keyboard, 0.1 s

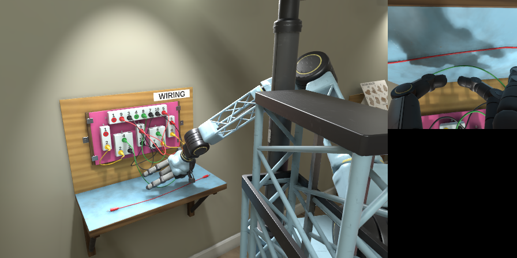R -107 555 1074, -41 78 47, -84 -12 -53, 21, tips 0 -23 158, 30 125 157, 0 21 160, -30 125 157. Base. Camera 1342, 0 29 96, 100 1 0

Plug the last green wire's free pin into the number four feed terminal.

> a2 f2 w2
